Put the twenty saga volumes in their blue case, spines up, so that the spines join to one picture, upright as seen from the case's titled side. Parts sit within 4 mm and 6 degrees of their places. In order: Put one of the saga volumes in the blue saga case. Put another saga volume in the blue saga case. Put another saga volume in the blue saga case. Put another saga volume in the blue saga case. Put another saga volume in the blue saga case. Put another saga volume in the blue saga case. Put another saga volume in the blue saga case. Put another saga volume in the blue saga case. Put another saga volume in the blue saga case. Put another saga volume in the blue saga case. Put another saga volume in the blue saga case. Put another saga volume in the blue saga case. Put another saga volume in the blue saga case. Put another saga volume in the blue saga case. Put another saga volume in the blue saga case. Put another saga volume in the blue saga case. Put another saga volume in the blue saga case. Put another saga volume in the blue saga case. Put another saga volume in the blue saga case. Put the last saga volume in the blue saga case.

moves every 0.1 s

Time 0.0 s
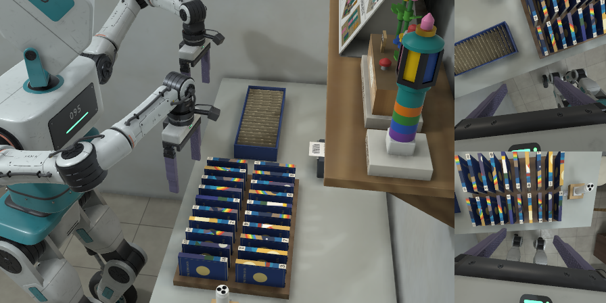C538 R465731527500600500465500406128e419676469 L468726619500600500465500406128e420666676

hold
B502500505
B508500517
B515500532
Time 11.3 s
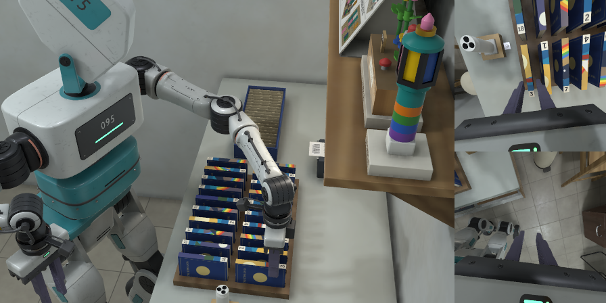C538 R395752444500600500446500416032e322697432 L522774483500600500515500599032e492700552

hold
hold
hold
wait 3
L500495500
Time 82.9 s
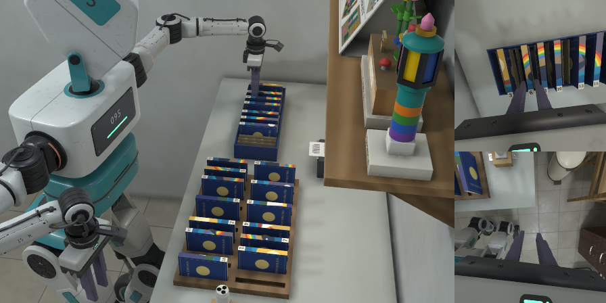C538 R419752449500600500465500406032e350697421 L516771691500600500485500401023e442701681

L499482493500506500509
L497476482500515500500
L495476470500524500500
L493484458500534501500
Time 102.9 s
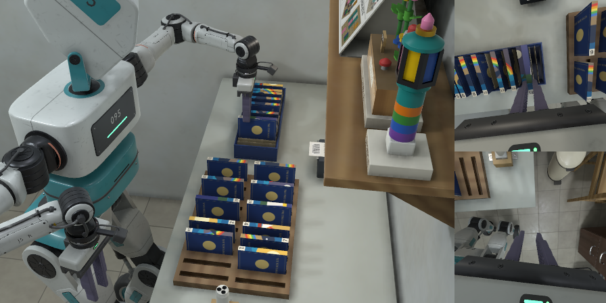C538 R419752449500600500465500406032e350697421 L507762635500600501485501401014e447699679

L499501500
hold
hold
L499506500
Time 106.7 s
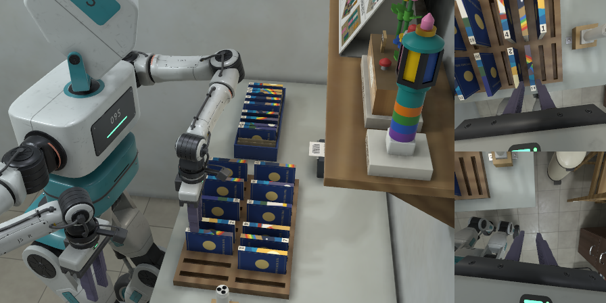C538 R418752449500600500465500406032e350697421 L470767515500600501485501401032e492684585

hold
hold
hold
L501505499
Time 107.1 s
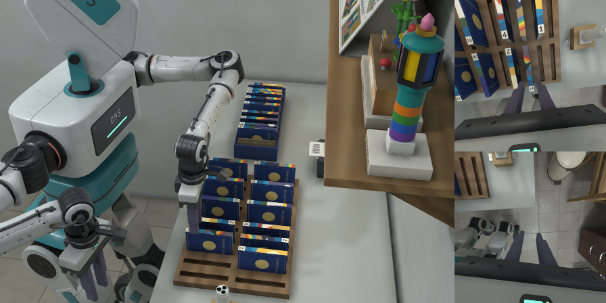C538 R419752449500600500465500406032e350697421 L470767514500600500486500401032e492685584

L502511499
L501512499
L500510500
L500507500
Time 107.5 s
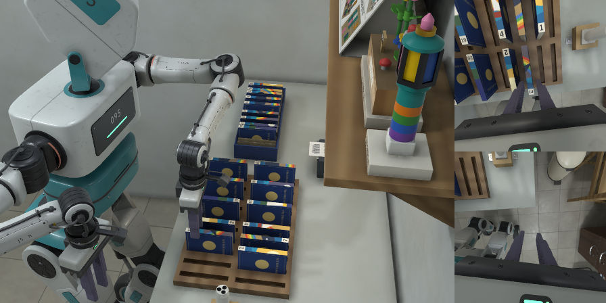C538 R419752449500600500465500406032e350697421 L471771514500600500486500401032e492687584

L501504500
hold
hold
L500500500500500500468
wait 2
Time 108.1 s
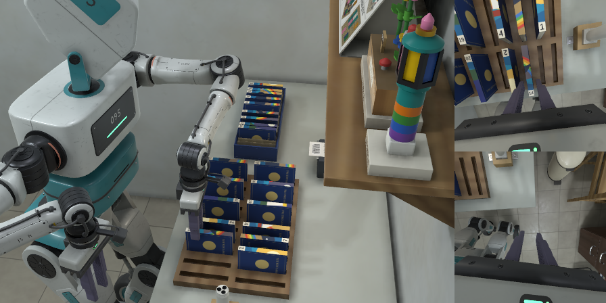C538 R418752449500600500465500406032e350697421 L471772514500600500485500401032e492688584

hold
hold
hold
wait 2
L500491500
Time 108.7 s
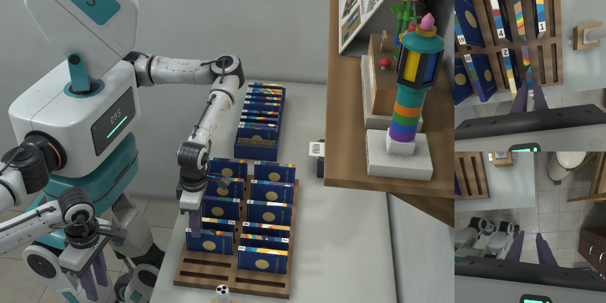C538 R419752449500600500465500406032e350697421 L471772514500600500485500401014e492688584

L500479500e498485502
L500460500
L500446501
L502444507
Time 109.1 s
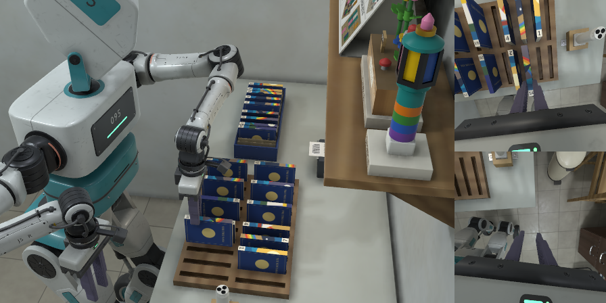C538 R418752449500600500465500406032e350697421 L471757514500600500485500401014e491679586

L504451515
L508467528
L511484540e504491542
L514495552e504497553
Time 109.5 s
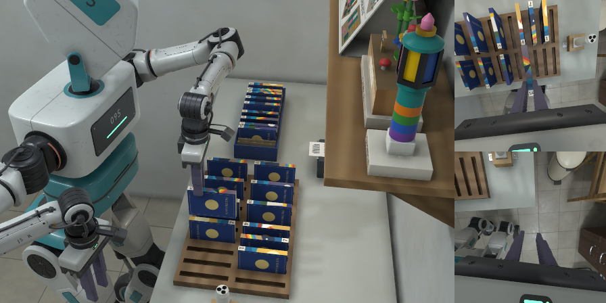C538 R419752449500600500465500406032e350697421 L474742525500600499485499401014e492673599

L517499559e501503561
L518500562e496506564
L517500562
L517500561
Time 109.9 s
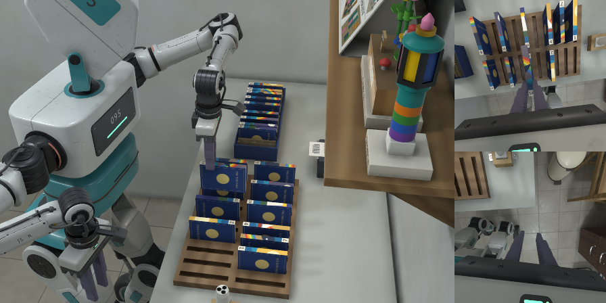C538 R419752449500600500465500406032e350697421 L481741551500600499485499401014e490675627

L518500562
L518500562
L518500562
L518500562e465516551
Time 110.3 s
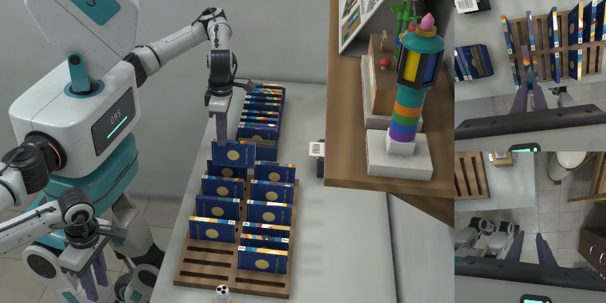C538 R419752449500600500465500406032e350697421 L489741578499600499485499401014e479683653

L518500562e462515545
L518500562
L519500562
L519500562
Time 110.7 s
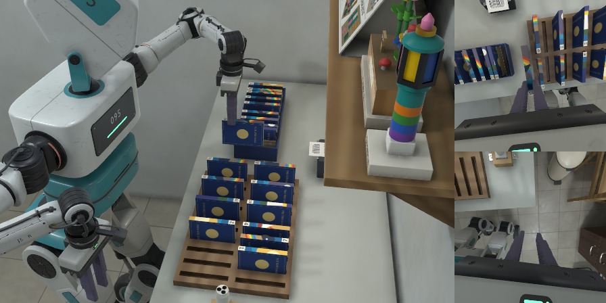C538 R418752449500600500465500406032e350697421 L496741605499600499485499401014e462691670

L518500563
L519500563
L519500562
L518500560
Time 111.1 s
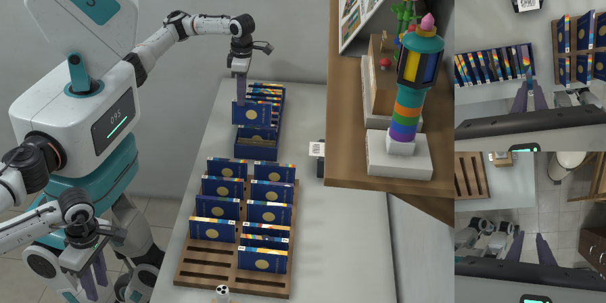C538 R419752449500600500465500406032e350697421 L503741632499600499485499401014e449697678

L517500556
L514501546
L510504533
L507511519
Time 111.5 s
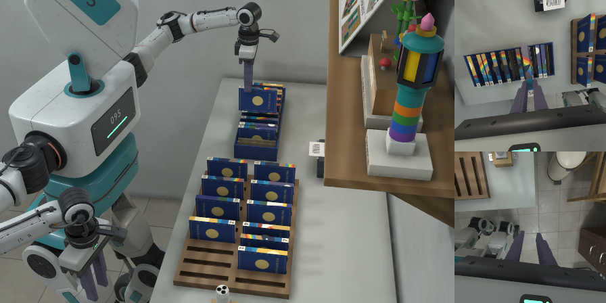C538 R419752449500600500465500406032e350697421 L509742651499600499485499401014e444699680

L504519509
L502526503
L500529500e493506501
L500523500
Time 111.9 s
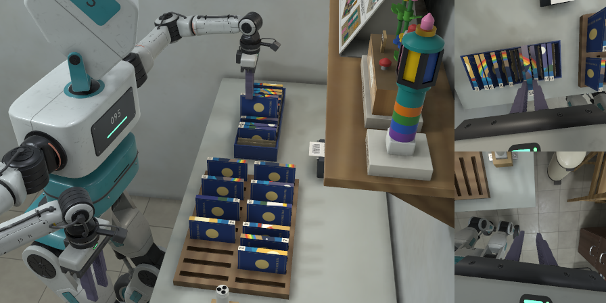C538 R418752449500600500465500406032e350697421 L510753654499600500485500401014e441700681

L500513500
L500506499
hold
hold
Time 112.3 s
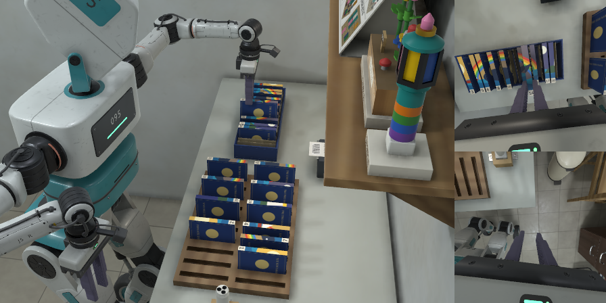C538 R419752449500600500465500406032e350697420 L510757654499600500485500401014e441701681

hold
L501501500
L502503500
L501506500500500499500
L500507500
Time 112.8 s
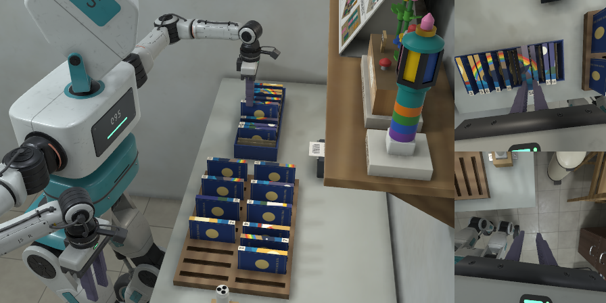C538 R419752449500600500465500406032e350697420 L510759654500600500485500401014e441701681

L500507500
L500507500
L500506500
L499504500
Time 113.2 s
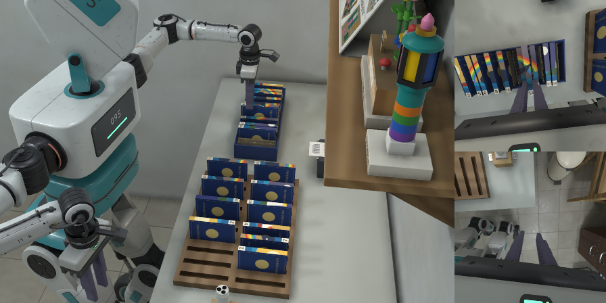C538 R419752449500600500465500406032e350697420 L510761653501600500485500401014e440701681

L499502500
hold
hold
L500506500
L500513500
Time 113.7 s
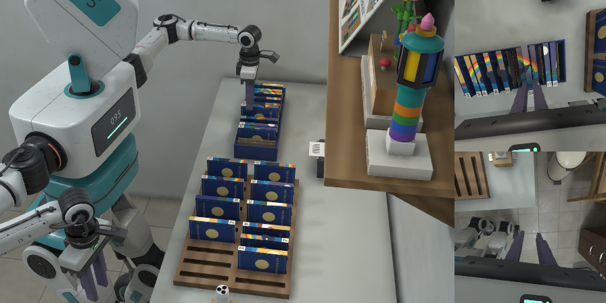C538 R418752449500600500465500406032e350697420 L510763653501600500486500401014e440701681

L501515500
L501513500
L500510500
L500506500500500500510
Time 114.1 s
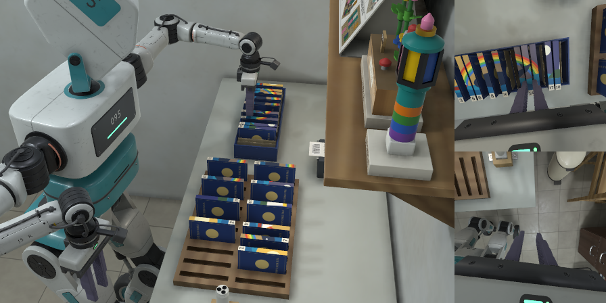C538 R419752449500600500465500406032e350697420 L510769653500600500485500401014e440701681

L500502500500500500509
hold
hold
hold
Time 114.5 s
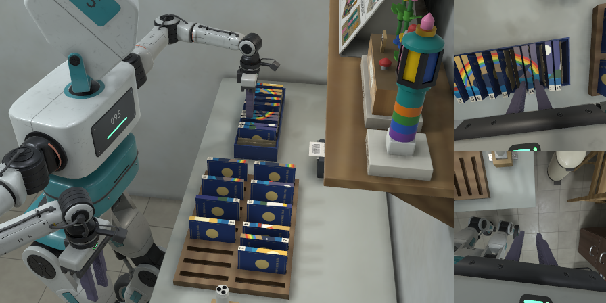C538 R419752449500600500465500406032e350697420 L510769653500600500486500401023e440701681

hold
L500498499
L500491493
L500483485500500500509
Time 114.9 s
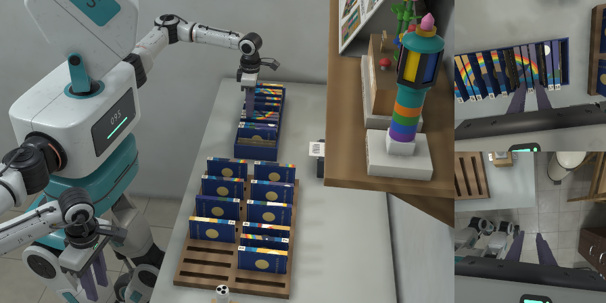C538 R419752449500600500465500406032e350697420 L510768652500600500485500401023e441701681

L500480470
L500482456
L500490444
L499497435e535489484
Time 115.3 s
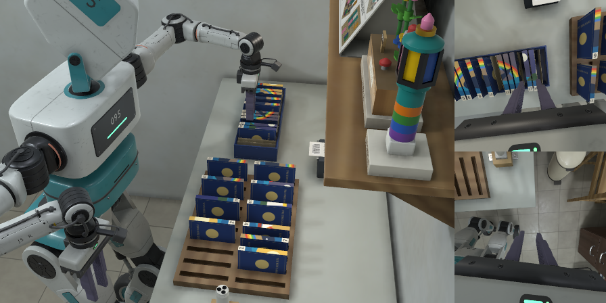C538 R418752449500600500465500406032e350697420 L510761634500600500486500401032e449699678

Re499498500 L499500431e540485479
L499500431e543484473
L500500431e544485467
L499501430e544486461
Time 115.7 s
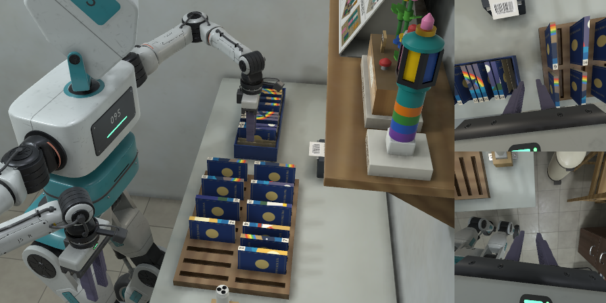C538 R418752449500600500465500406032e350697421 L510761604500600501486501401032e468692666

L499500430e542488456
L500499431e538488452
L500500431
L500500431
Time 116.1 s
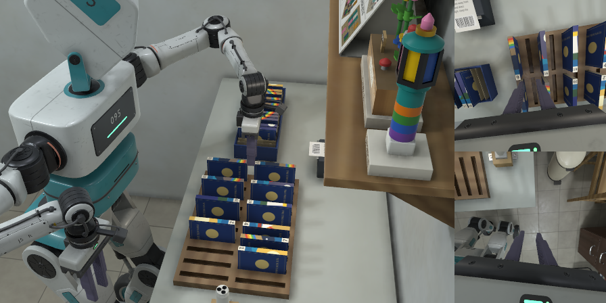C538 R418752449500600500465500406032e350697420 L510761574500600501486501401032e486687644

L499502431
L500503430e520498437
L500506430e514499435
L501509432e508503436
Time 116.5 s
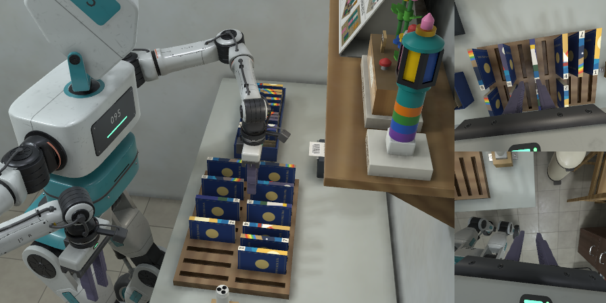C538 R419752449500600500465500406032e350697420 L510762544500600501486501401032e495686616

L501511440e503507443
L501510450e499508452
L501508465
L501505479
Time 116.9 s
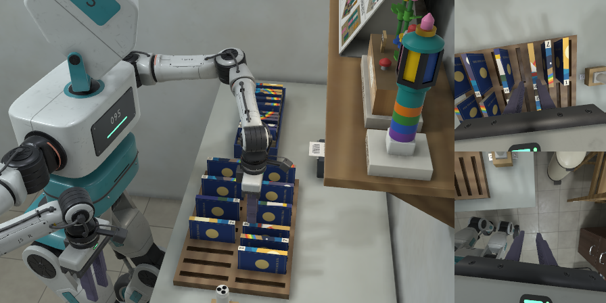C538 R418752449500600500465500406032e350697420 L509766522500600501486501401032e495689594

L502502491
hold
hold
hold
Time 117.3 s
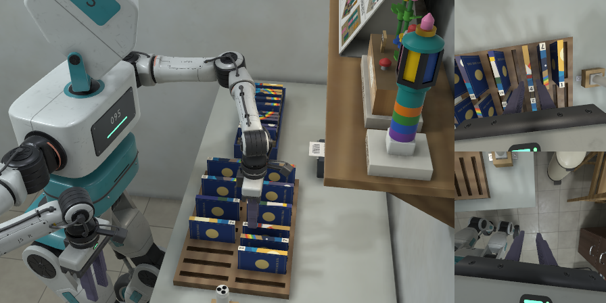C538 R419752449500600500465500406032e350697420 L509767519500600500485500401032e495690592

hold
hold
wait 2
L501505500
L502510500
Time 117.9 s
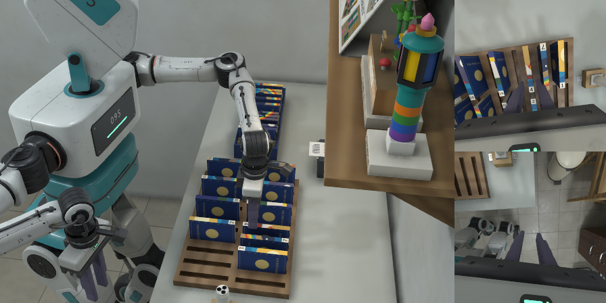C538 R418752449500600500465500406032e350697420 L510768519500600500486500401032e495690593

L501512500
L500510500
L500507500
L500504500
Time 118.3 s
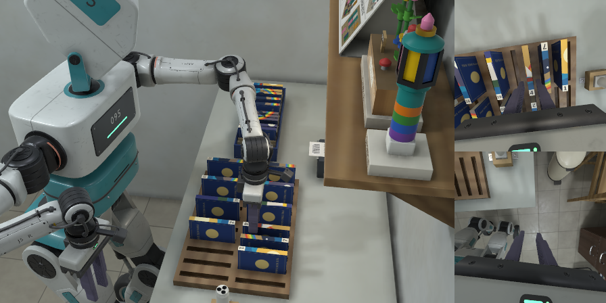C538 R418752449500600500465500406032e350697421 L510772519500600500486500401032e495693592

hold
hold
L500500500500501500468
hold
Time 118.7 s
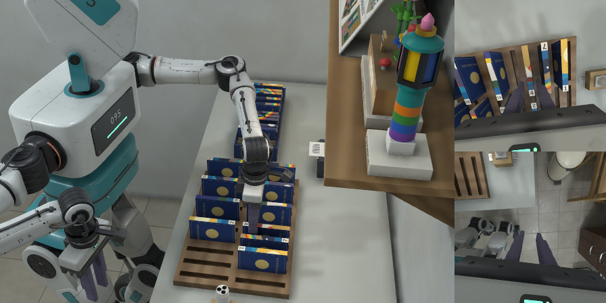C538 R418752449500600500465500406032e350697420 L510772519500600500485500401032e495693592

hold
hold
hold
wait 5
L499500499
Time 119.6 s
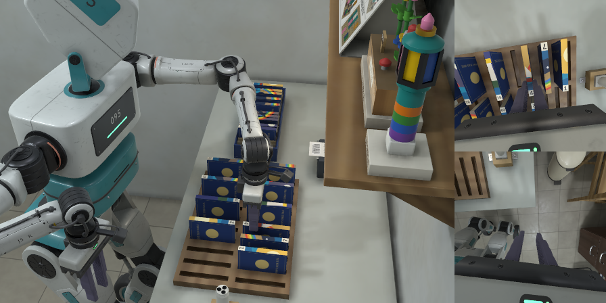C538 R418752449500600500465500406032e350697420 L510772519500600500485500401014e495693592

hold
hold
hold
L500490500
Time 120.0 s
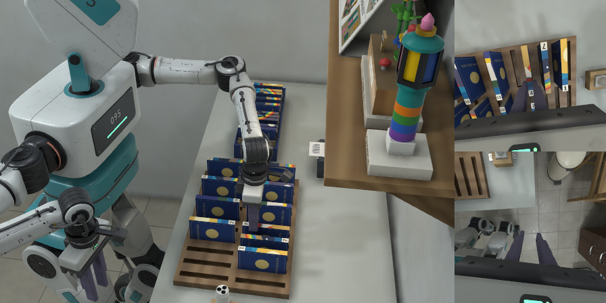C538 R419752449500600500465500406032e350697420 L510772519500600500485500401014e495693592

L500478500
L500460500e498478501
L500447501e496471503
L500443507e496471508
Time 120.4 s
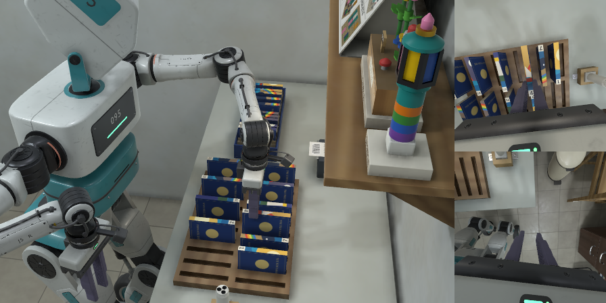C538 R418752449500600500465500406032e350697420 L510757519500600500485500401014e494684593

L501450516
L501468530
L502484544
L503494556
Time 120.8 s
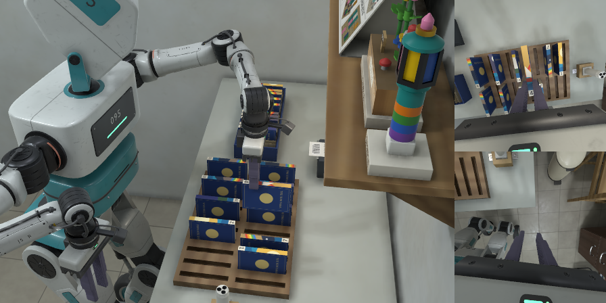C538 R419752449500600500465500406032e350697421 L510742532501600500485500401014e494678605

L503499564e495500560
L502501567e490501561
L502500567e485504559
L502500567
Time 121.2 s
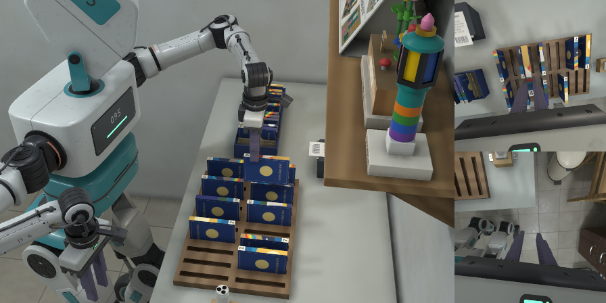C538 R419752449500600500465500406032e350697421 L511741560500600499485499401014e489679632

L503501567
L503500568
L503500568
L503500567501499500500
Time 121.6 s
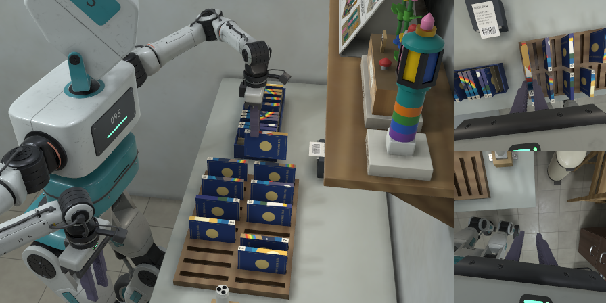C538 R419752449500600500465500406032e350697421 L512741589500600499485499401014e477685656

L503500567
L503500567
L503500568
L503500568
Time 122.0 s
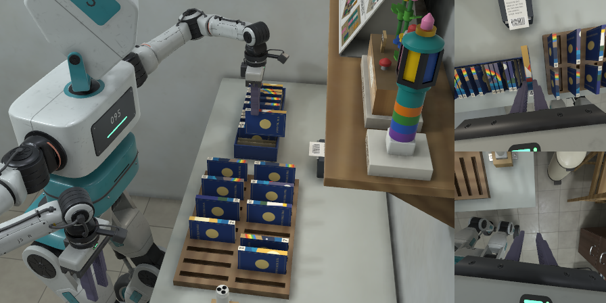C538 R419752449500600500465500406032e350697421 L513741619500600499485499401014e462692671

L504500567
L504500567
L503500568
L503500568
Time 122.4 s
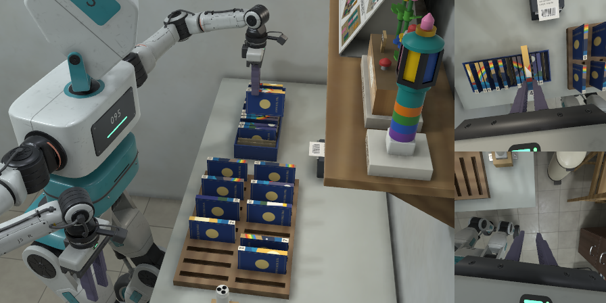C538 R419752449500600500465500406032e350697421 L514741648500600499485499401014e449697678

L504500567
L504499567502500499500
L504499567
L504500565
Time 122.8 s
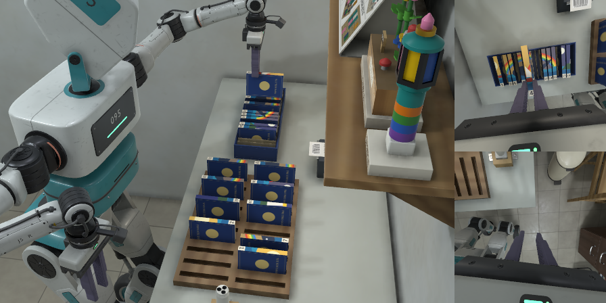C538 R418752449500600500465500406032e350697421 L515741677500600499485499401014e444699680

L504500561
L503501549
L503503535
L503510520
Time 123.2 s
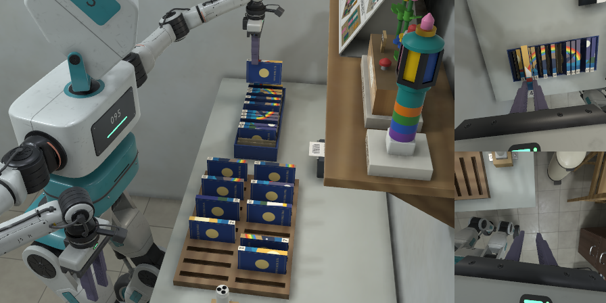C538 R418752449500600500465500406032e350697421 L516742698500600499485500401014e447697679

L502519508
L501527502
Re500499500 L501529500e495507502
L501522500
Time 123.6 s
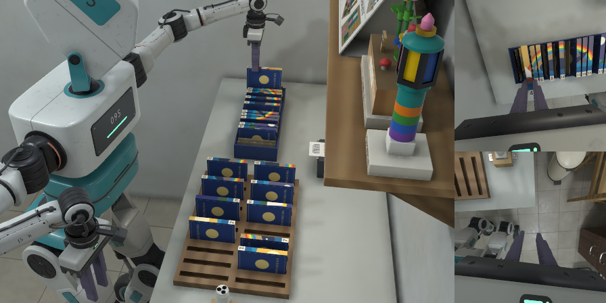C538 R419752449500600500465500406032e350697421 L516753701500600501485501401014e445699679

L501513500
L499506500
hold
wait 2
L500500500
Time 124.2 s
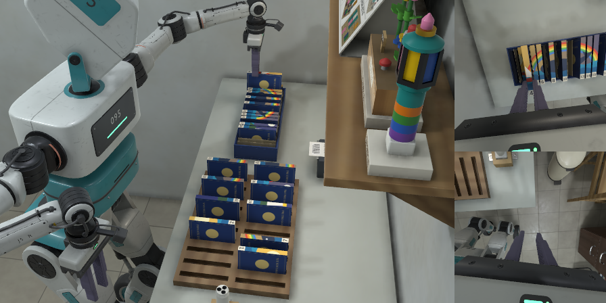C538 R419752449500600500465500406032e350697421 L516757701500600501485501401014e444700680

L501501499
L502503499
L502505499
L500507499
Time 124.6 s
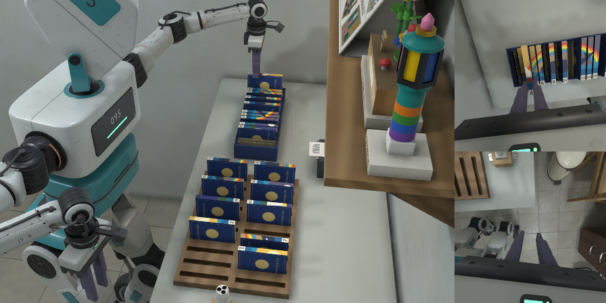C538 R419752449500600500465500406032e350697421 L517758700500600501485501401014e445700680

L500508500
L500508500
L500506500
L499505500
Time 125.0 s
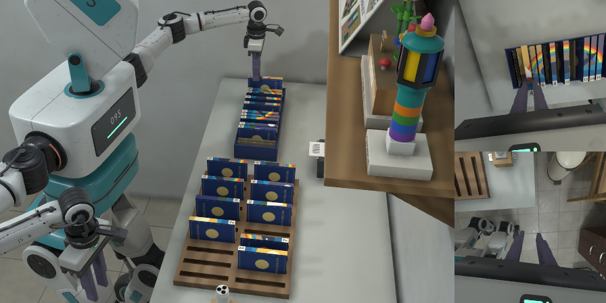C538 R419752449500600500465500406032e350697421 L517761700501600500485501401014e444700680

hold
L499501500
hold
hold
L499506500
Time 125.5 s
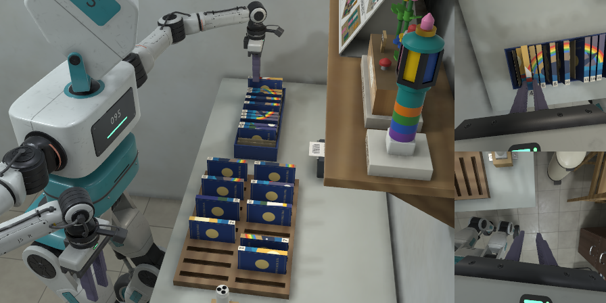C538 R419752449500600500465500406032e350697421 L517762700501600500485501401014e444700680

L500513500
L500516500
L500514500
L500509500
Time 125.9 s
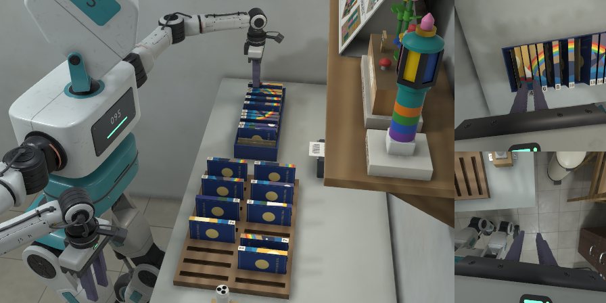C538 R419752449500600500465500406032e350697421 L517768700501600501485501401014e444700680

L500505500500500501510
L500502500500500501509
hold
hold
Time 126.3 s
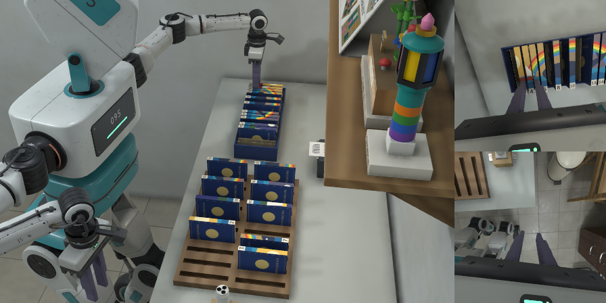C538 R418752449500600500465500406032e350697421 L517769700500600500485500401023e445700680

L500501500
hold
L500499499
L500491494
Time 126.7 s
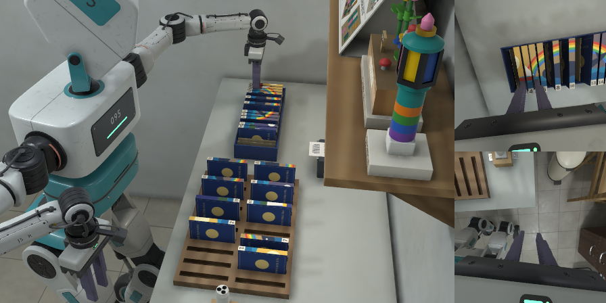C538 R419752449500600500465500406032e350697421 L517769700500600501485501401023e445700680

L499483485500500500509
L498480471
L498482458
L497489445
